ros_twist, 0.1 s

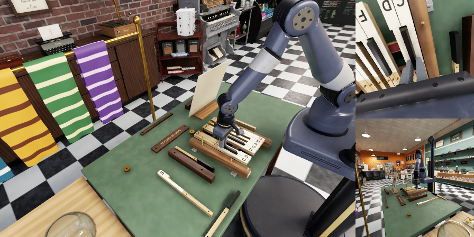R 372 291 71, 0 0 -100, 1 100 0, 10. Base. Camera 85 858 712, 56 -56 -61, -74 -67 -6

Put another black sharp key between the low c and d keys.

twist: {linear: {x: 0.000, y: 0.000, z: 0.000}, angular: {x: 0.00, y: 0.00, z: 0.00}}
gripper: {position: 0.025}
cmd_vel: {linear: {x: 0.000, y: 0.000}, angular: {z: 0.00}}
